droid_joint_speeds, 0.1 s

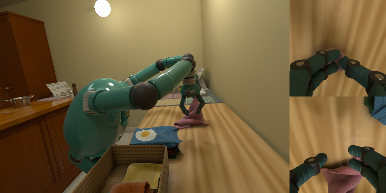R joints 117 59 -60 95 98 -97 -111, 547 -110 910, 4 13 -99, -99 10 -3, 32, tips 0 -25 146, 12 24 147, -12 24 146. L joints 141 65 -92 90 -69 85 58, 575 148 938, 9 -7 -99, 99 8 8, 0, tips 0 9 146, 12 -4 146, -12 -5 147. Torso joints 321. Base. Camera 512 -887 1156, -24 95 -18, 97 22 -12

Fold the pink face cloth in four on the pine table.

[0.00, 0.00, 0.00, 0.00, 0.00, 0.00, 0.00, 0.74, 0.000, 0.000, 0.000, 0.000, 0.000, 0.000, 0.000, 0.000, 0.000, -0.27, 0.34, 0.02, 0.13, 0.00, -0.23, -0.27, 1.00, 0.000, 0.000, 0.000, 0.000, 0.000, 0.000, 0.000, 0.000, 0.000, 0.000, 0.000, 0.000, 0.00]
